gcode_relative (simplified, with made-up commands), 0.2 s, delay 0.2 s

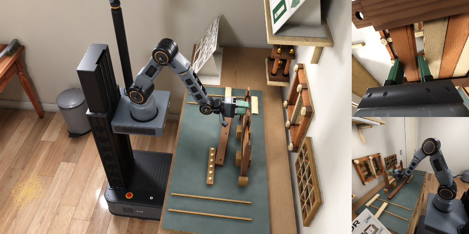R 599 -84 212, 100 0 1, 1 0 -100, 35. Base. Camera 459 -1241 1322, -12 69 -72, 99 14 -3

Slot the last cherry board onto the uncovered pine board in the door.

G91 G1 X-6.6 Y1.0 Z-0.4 A0.1 B0.2 C0.0 S50.0
